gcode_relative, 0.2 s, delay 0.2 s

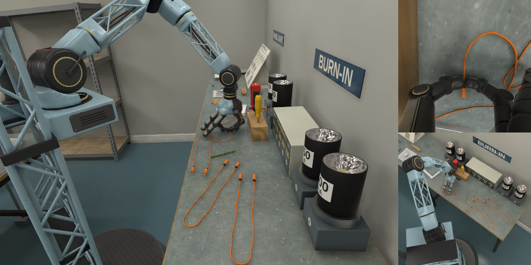R 691 -155 7, 2 9 -100, -83 55 3, 0, tips 0 -12 159, 30 124 157, 0 8 162, -30 124 157. Base. Camera -148 -926 547, 58 69 -43, 74 -67 -8

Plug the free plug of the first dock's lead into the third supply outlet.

G91 G1 X-0.5 Y0.1 Z10.4 A0.0 B0.0 C0.0 S0.2
M100 (index) 0.0 -3.4 2.7
M100 (middle) 0.0 1.7 1.0
M100 (ring) 0.0 -4.9 3.8
